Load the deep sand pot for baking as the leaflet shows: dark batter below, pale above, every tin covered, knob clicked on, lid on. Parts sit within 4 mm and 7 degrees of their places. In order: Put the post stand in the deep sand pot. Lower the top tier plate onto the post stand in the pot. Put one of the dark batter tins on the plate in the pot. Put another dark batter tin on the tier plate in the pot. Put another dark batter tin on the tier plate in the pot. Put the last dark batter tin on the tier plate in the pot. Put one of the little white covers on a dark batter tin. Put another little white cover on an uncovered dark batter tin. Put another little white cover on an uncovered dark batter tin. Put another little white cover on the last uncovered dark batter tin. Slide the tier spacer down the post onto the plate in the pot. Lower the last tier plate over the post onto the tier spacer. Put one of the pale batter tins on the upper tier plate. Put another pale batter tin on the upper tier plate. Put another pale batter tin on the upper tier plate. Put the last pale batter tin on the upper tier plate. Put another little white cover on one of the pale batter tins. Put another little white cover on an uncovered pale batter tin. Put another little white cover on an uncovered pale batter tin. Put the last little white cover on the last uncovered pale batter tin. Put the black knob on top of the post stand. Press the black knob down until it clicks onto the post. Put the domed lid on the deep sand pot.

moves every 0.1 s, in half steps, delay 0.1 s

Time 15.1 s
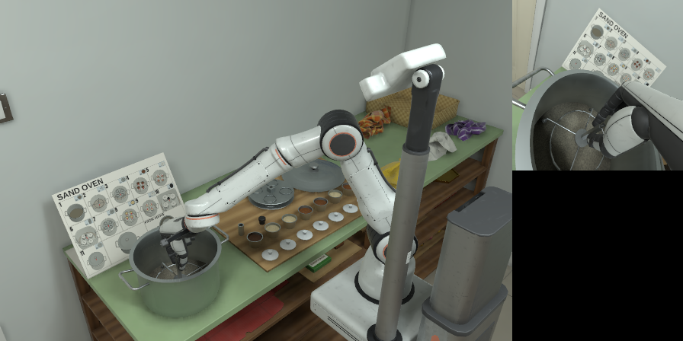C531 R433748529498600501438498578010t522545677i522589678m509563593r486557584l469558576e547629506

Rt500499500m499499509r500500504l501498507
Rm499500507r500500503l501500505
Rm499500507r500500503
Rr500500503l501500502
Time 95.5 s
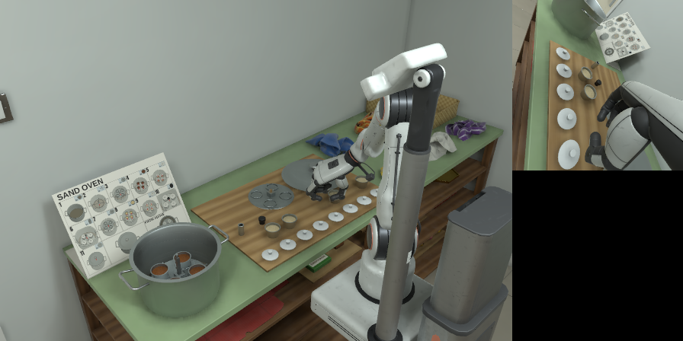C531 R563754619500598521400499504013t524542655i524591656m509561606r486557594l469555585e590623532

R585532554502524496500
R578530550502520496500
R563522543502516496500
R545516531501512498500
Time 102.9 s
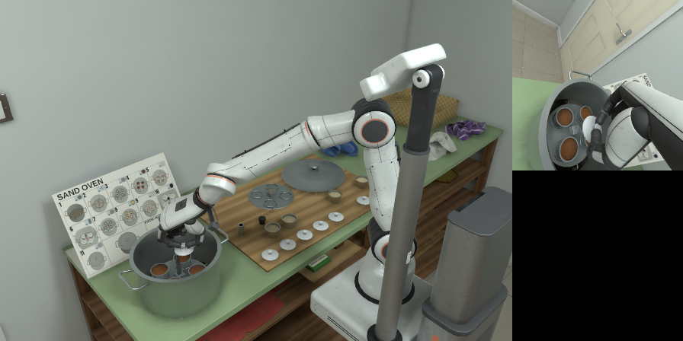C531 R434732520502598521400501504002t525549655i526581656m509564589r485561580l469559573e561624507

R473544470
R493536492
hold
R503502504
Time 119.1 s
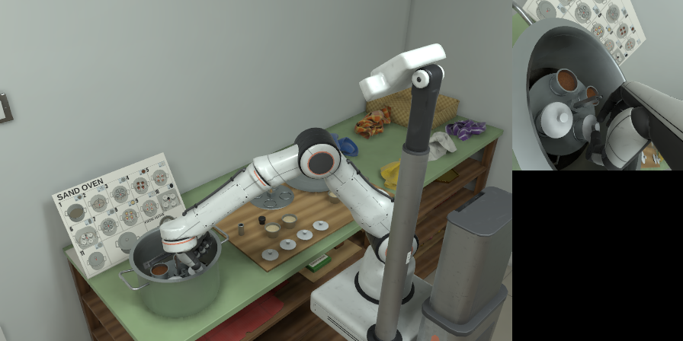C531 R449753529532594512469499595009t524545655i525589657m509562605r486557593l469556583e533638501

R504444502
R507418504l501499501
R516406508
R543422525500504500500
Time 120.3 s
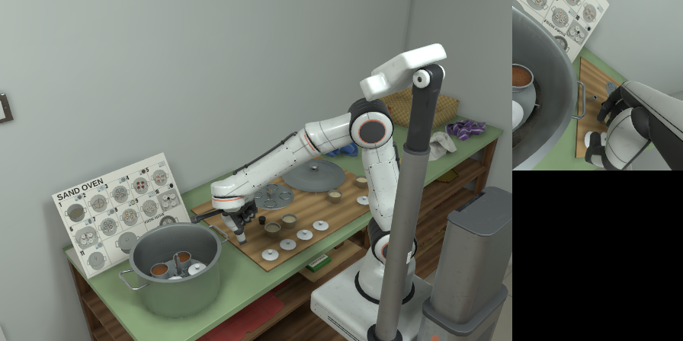C531 R486743553525597504486500599013t524542655i525592657m509562605r486557594l470555585e566622509

R577566547500514504500
R571568545500512504500
R567566540502512505500
R554554531502510505500
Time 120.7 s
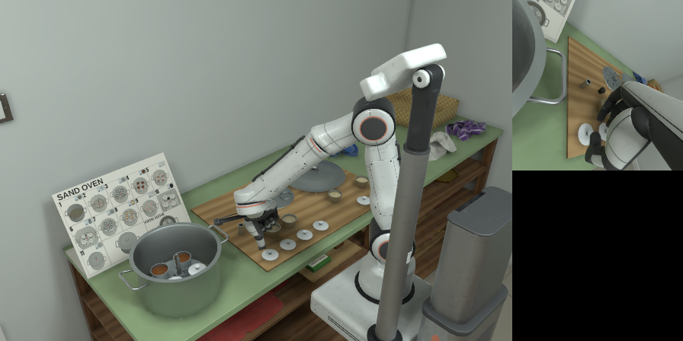C531 R501758562522598500496501600013t524542655i525592657m509562605r486557594l470555585e567622511

R538538522
R520518513502502501500
hold
hold
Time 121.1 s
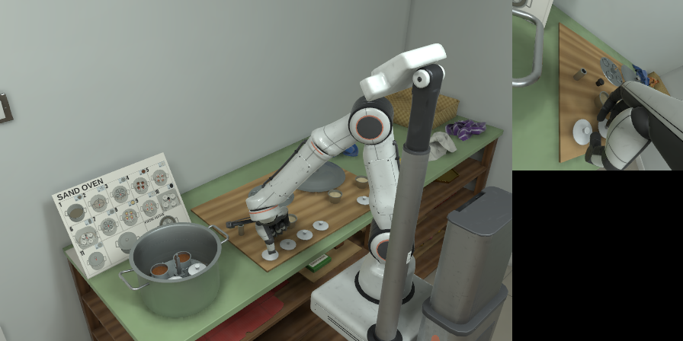C531 R506763565520598500499500600013t524542655i525592657m509562605r486557594l470555585e566622513

hold
R504524497501500498500
R505548496
R502550496
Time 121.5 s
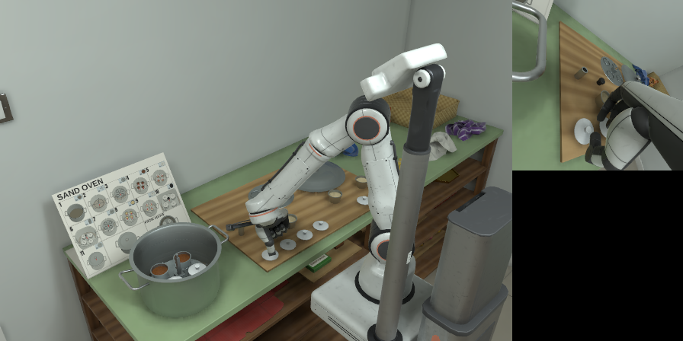C531 R507768565521598500499500600013t524542655i525592657m509562605r486557594l470555585e562624514

R501534498
R502516501
hold
R503504499t500507500i500496501
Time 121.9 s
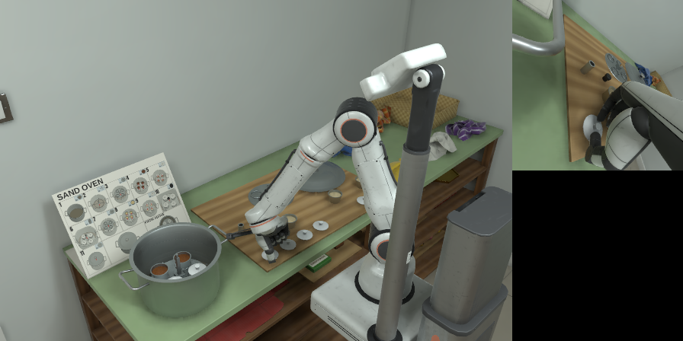C531 R506772565521598501499500600013t524542655i525591656m509562605r486557594l470555585e558625515

hold
Ri500496501
Ri500496501
Rt500496500i500496501
Ri500496501
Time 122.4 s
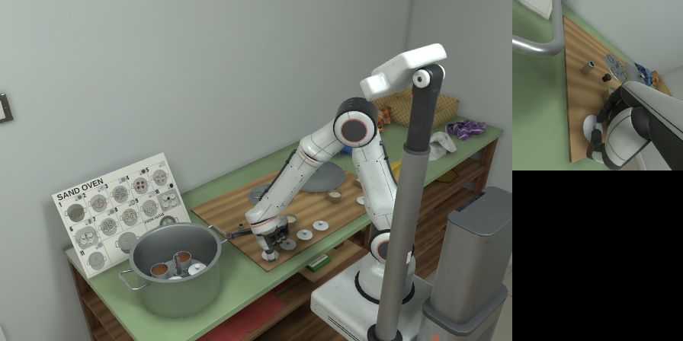C531 R506772565521598501499499600005t524548655i525587656m509562605r486557594l470555585e558625515

Ri500496501
Ri500496501
Ri500496501
Rt500502500i500501501
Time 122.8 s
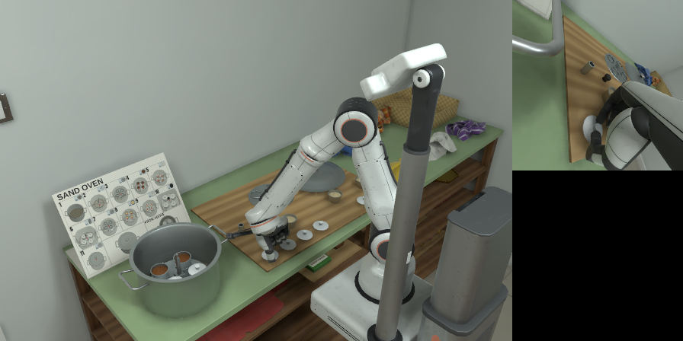C531 R506772565521598501499499600006t524544655i526582656m509562605r486557594l470555585e558625515

Rt501504499i500500499m500500499r500500499l500501499
Rt501506498i501498499m500499495r500500496l501500496
Rl501501496
Ri500497500m500500495r500500496l501501496
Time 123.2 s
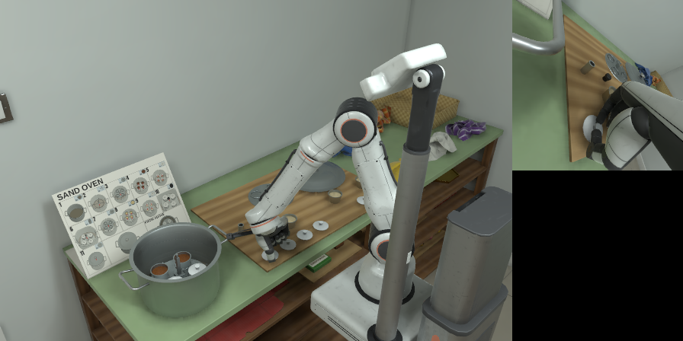C531 R506773565521598501499499600002t525548653i526582655m509561601r486557590l470556581e558625515

Rm500500495r499500496l501501496
Rr499500496
Rt500503499m500500496r500501496l500501497
Ri500497500m500500496r500501496l500501497
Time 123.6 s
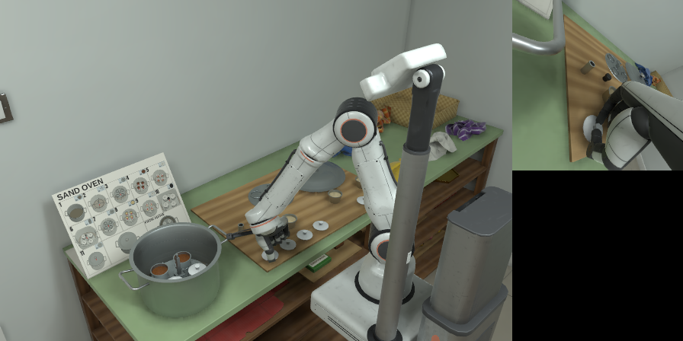C531 R506773565521598501499499600002t525548654i526581655m509561596r486557586l470557577e558625515

Rm500500496r500501496l500501497
R504488500m500501496r500501496l500501497
R504464500
R496434498m500502498r499502498l500501499
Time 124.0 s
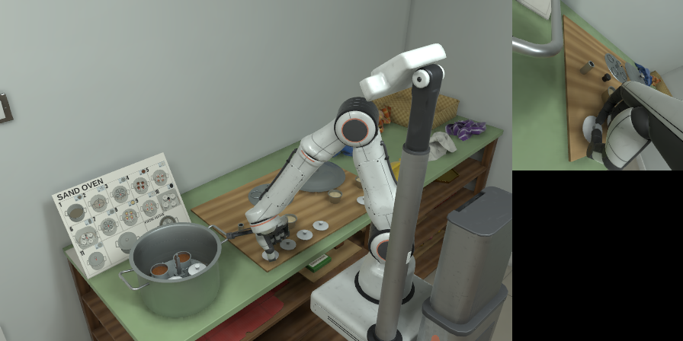C531 R507769565521598501499500600002t524548654i526581656m509562591r486558581l469559573e561624514

R487410495t500502500i500498499m500501500r499502500l500500501
R472400489m500500502r499501502l501499502
R455406483t500503500i500497499r500500502l501499502
R440412477t501504499
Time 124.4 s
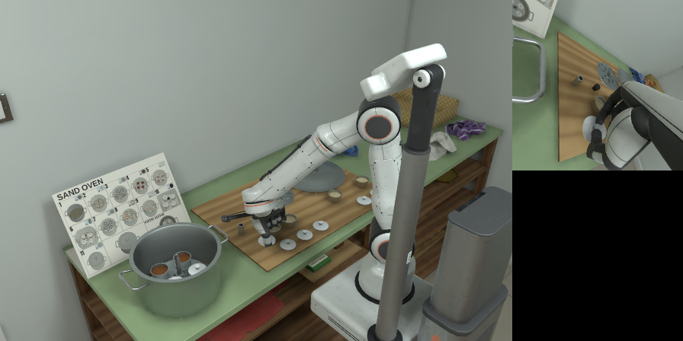C531 R500750562520598501499499600002t524548654i526581656m509563592r486560582l469558575e572621510

R430420474499502497500i501496499m500501500r500501499l500501499
R423428470i501496498m500501498r500501498l500501498
R416442467498502499500t500505498i501495498
R410454466m500500498r500501498
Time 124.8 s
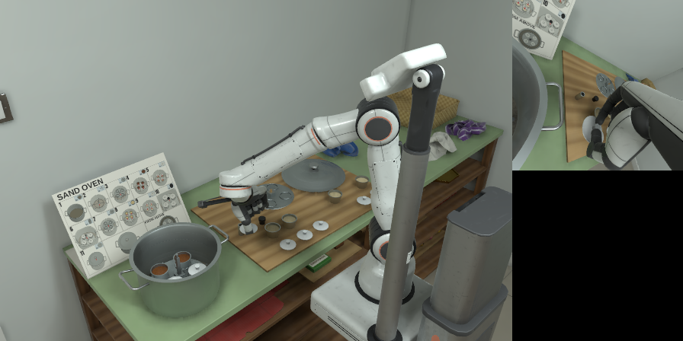C531 R484734556521598501500499600002t525549655i526581656m509564590r486560581l469559573e566622509

R406466464l500500499
R401474461
R401482461497502501500
R401488461
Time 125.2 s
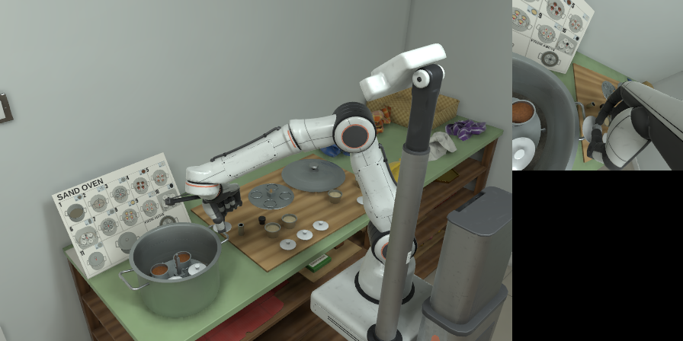C531 R463729548522598500501500600002t524549654i526581656m509564590r486561580l468559572e550628509

R403494462499502502500
R403498462
R401500461
R401500461
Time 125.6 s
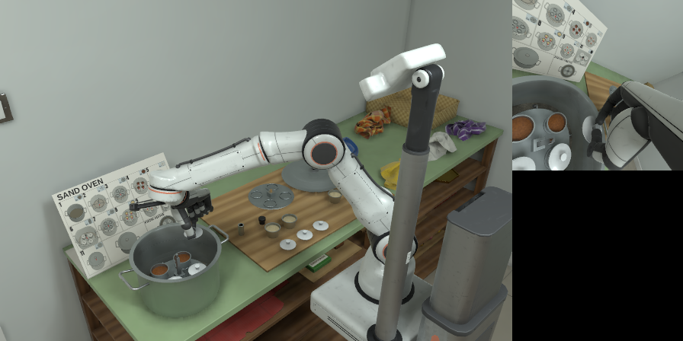C531 R441728539522598500502500600002t524549654i526581656m509564590r486561580l468559572e532639506

R407500462499500502500
R414512466
R427532471498500504500
R449546480
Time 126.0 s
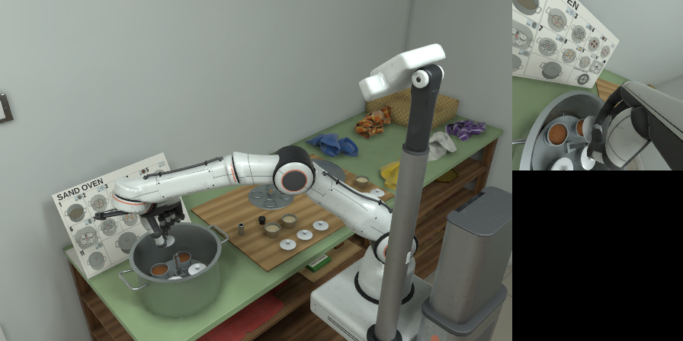C531 R421733531522597499503500600002t524549654i526581656m509564589r486561580l468559572e515656503

R478548491
R498536499
R504514502
hold
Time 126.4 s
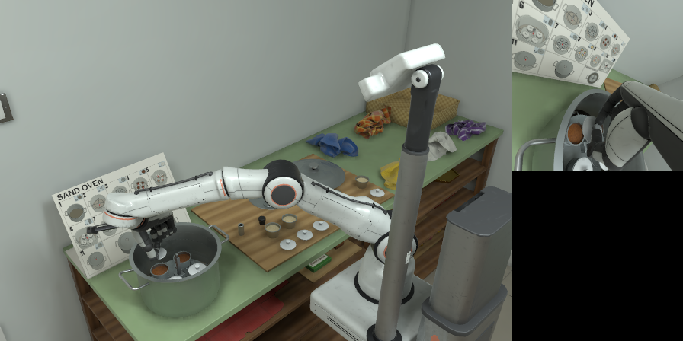C531 R419740531522598499503500600002t524549654i526581656m509564589r486561580l468559572e512661503

hold
Rt501503499i500496498l501500501
R503510499502500501500t501502500i500497499m500499503r500499503l501499502
R504532497504500502500m500499505r500498504l501499503
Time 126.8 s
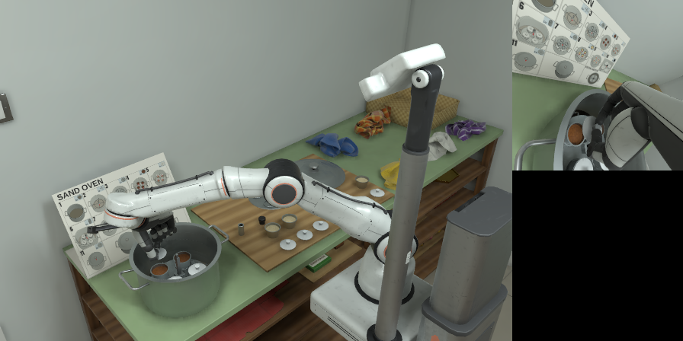C531 R419740531521598500503500600002t524549655i526581656m509563590r486561581l469559573e513661503

R504552497504500500500m500499505r500498504l501499504
R503558499l501499503
R501552498
R503534499
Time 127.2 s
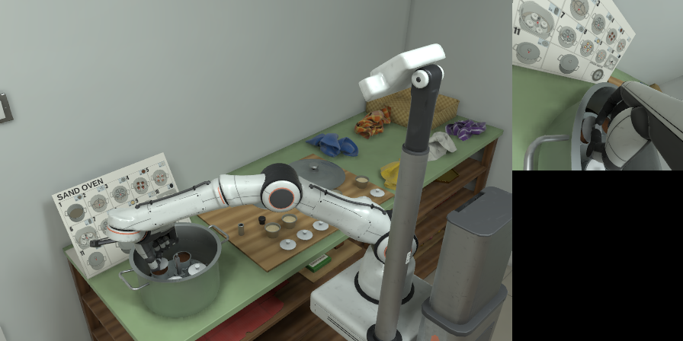C531 R419753531522598501503498600002t525548655i526581657m509562595r486559585l469557577e510664502

R503516499t500501499i500499499
R502504501t500500499i500500501
Rt500499500i500501500
Rt500498500i500502500
Rt500498500i499502499
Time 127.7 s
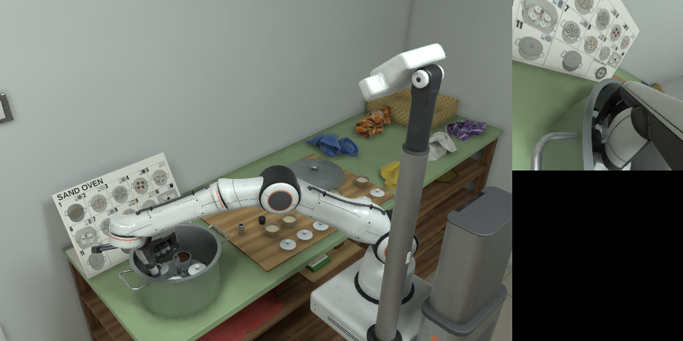C531 R419755531521598502503498600004t524547655i526582657m509562595r486559585l469557577e510665502

Rt500497500i499503500
Rt500497500i499505500m500500503r500500503l500500502
Rt500499500m500498505l501498504
Rm500498506l501498504
Rt500501500i500501500m500499505r500500503l501499504
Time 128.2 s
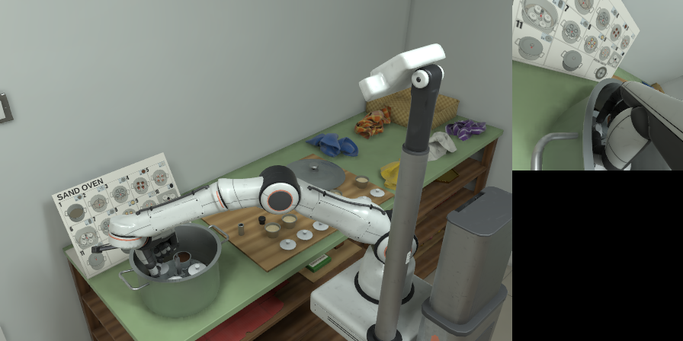C531 R419755531521598501503498600009t524544655i525587657m509561599r486559588l470556580e510665502

hold
Rm499501503r500500503l500500502
Rr500500503l500500502
Rm500501502
Rr500499502
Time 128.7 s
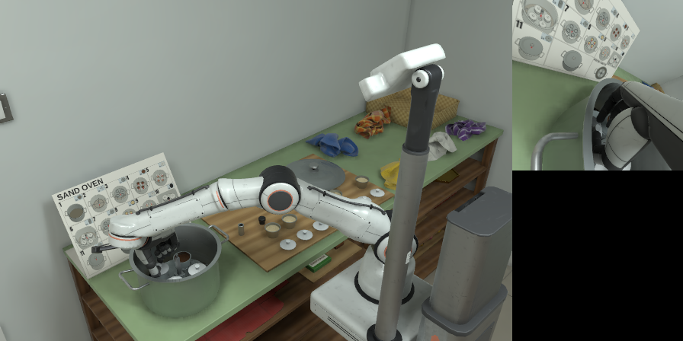C531 R419755531521598501503498600009t524545655i525589657m509561604r486558592l470555584e510665502

R503484499m500501501
R503458499
R504428500
R506404501
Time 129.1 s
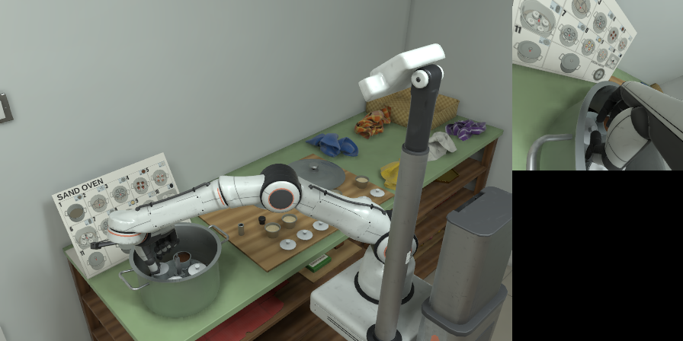C531 R419747531521598501503498600009t524545655i525589657m509562605r486558593l470555585e512662502

R526410511
R558432531501502498500
R586458548499502497500t500497500i499503500
R595482551498502495500
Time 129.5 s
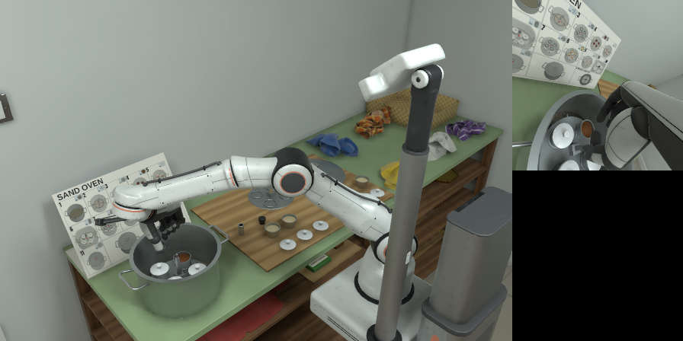C531 R432732538521598501503499600011t524543655i525590657m509562605r486558593l470555585e522648505

R602496552
R601500553501502494500
R597500552501502494500
R599504552500502491500
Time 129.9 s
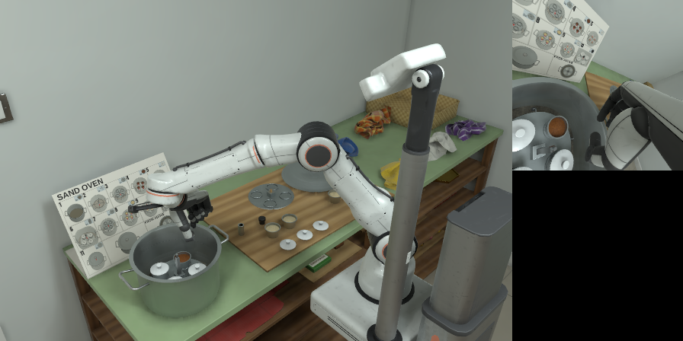C531 R450732548524597500504499600013t524542655i524591657m509562605r486558593l470555585e537635509

R599506552
R597510552501504494500
R597514552502504492500
R594518552500502491500
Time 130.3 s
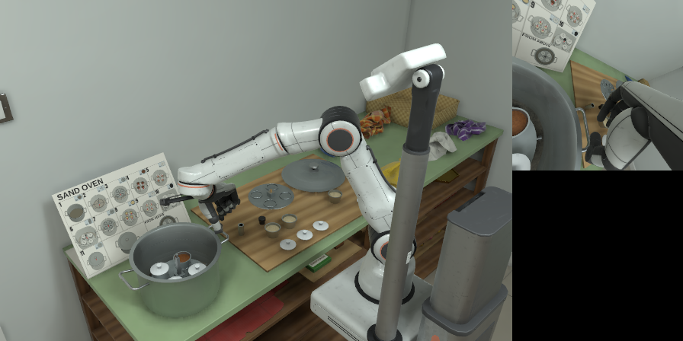C531 R474735560529596499506499600013t524542655i524591657m509562605r486558593l470555585e550628512

R594520552499502493500
R597524552501502494500
R594526550501502494500
R594530550502502492500
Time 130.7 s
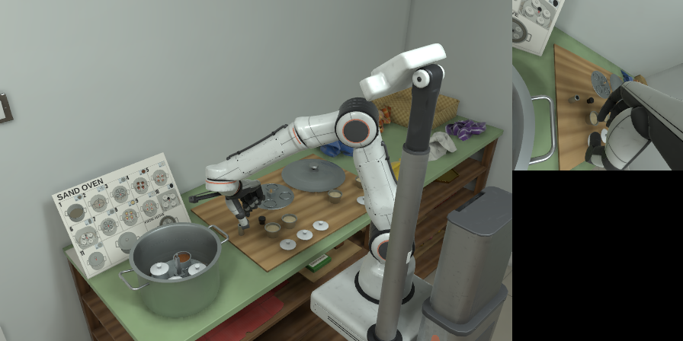C531 R492740570532595498507500600013t524542655i524591657m509562605r486558593l470555585e561624514

R591532551501504494500
R593532551501504494500
R591530551501502494500
R594532550501502494500
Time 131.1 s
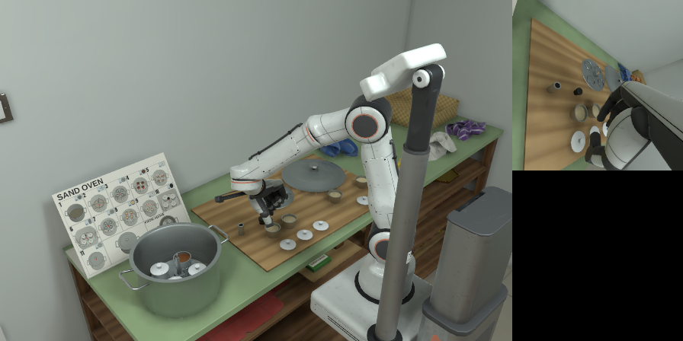C531 R515748582536593496509501600013t524542655i524591657m509562605r486558593l470555585e567622516

R592532549501502494500
R591532551501502494500
R591532551503500495500
R593532551503500495500
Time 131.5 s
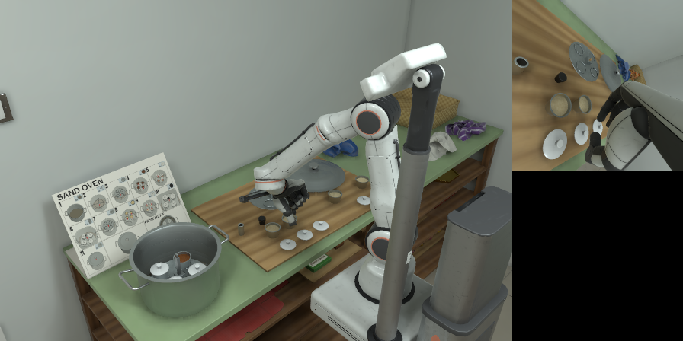C531 R532754591539592495510501599013t524542655i524591657m509562605r486558593l470555585e571622518

R592532549503502495500
R589532550503502495500
R577526543503500495500
R562520533
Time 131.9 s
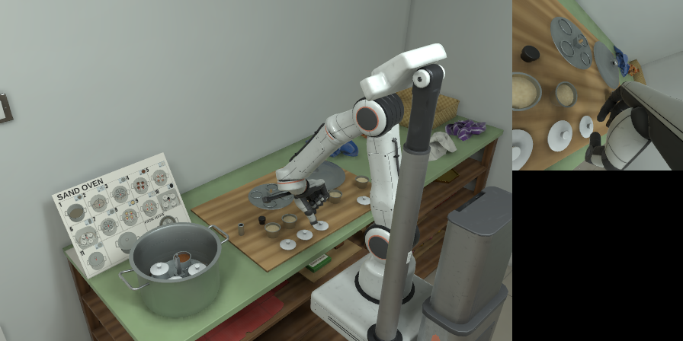C531 R553761602542590494512501599013t524542655i524592657m509562605r486558593l470555585e572622522

R537512520504500497500
R516504508
hold
R499498502
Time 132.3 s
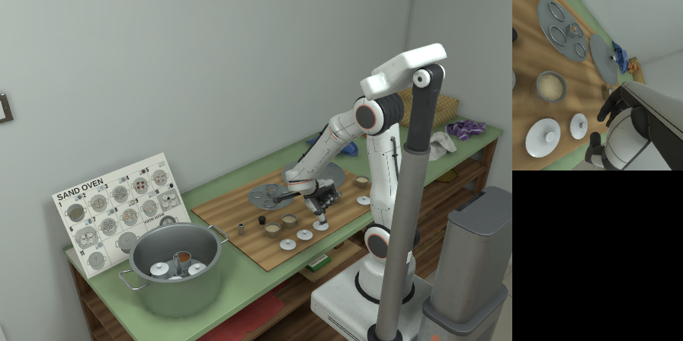C531 R556762604543590494512500599013t524542655i524592657m509562605r486558593l470555585e573622524

hold
hold
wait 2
R500500500
hold
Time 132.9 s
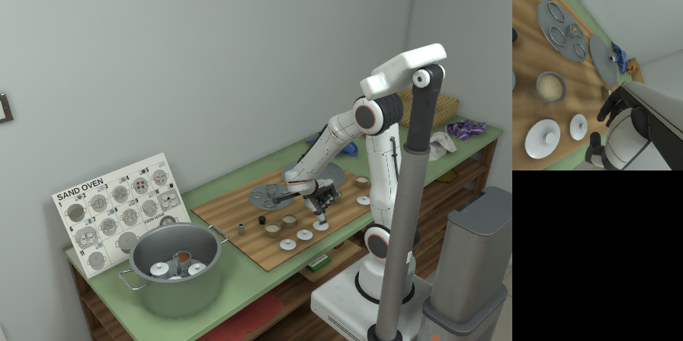C531 R556762604543590495512500599013t524542655i524592657m509562605r486558593l470555585e572622524

hold
R500498500
R500502500
R498522499
R496542498
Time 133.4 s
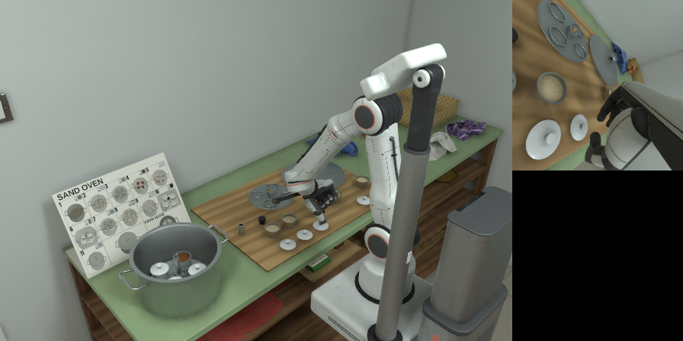C531 R556764604543590495512500599013t524542655i524592657m509562605r486558593l470555585e571623525

R498544499
R500532500
R500516500
R500504500500500500500
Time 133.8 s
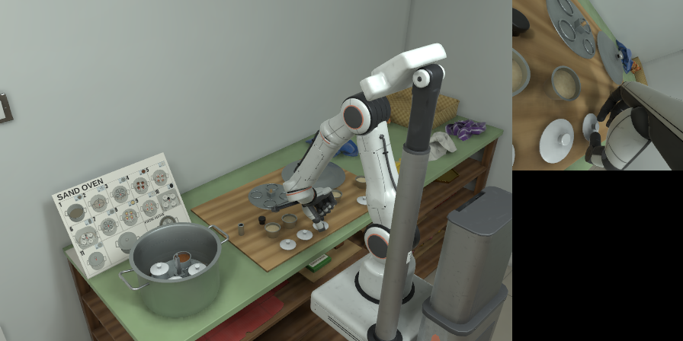C531 R555772604543590495512500599013t524542655i524591657m509562605r486558593l470555585e566625531

hold
R501500498t500505500i500497500
Rt500507500i500495500
hold
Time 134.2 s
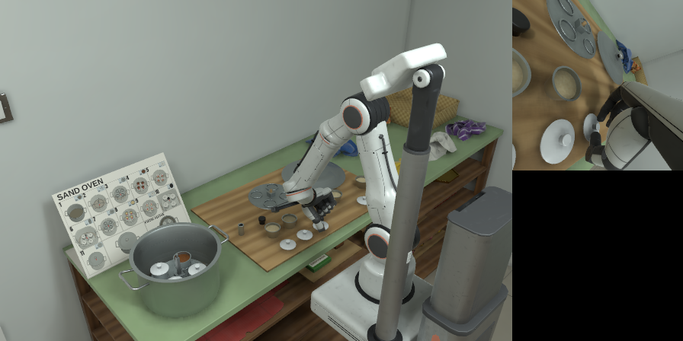C531 R555772604544590495512500599008t524546655i525590657m509562605r486558593l470555585e566625531

Ri501495500
Ri500495500
Rt501498500i501495500
Rt500497500i500495500
